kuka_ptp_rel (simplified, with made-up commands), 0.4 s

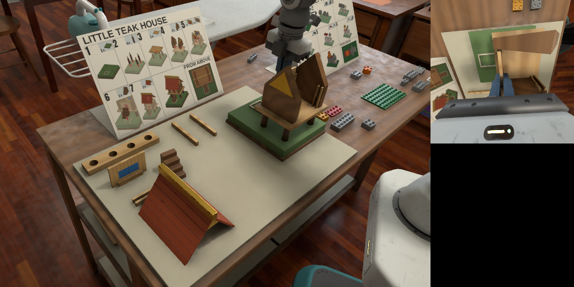R joints 27 17 110 0 53 -92, 481 -215 190, 0 0 -100, -91 42 0, 5. Torso joints 464. Base. Camera 346 620 651, 27 -71 -66, -92 -40 5

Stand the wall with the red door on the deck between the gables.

PTP_REL {A1 -0.04, A2 1.32, A3 1.13, A4 0.00, A5 -2.45, A6 0.03}
GRIP(0.0)
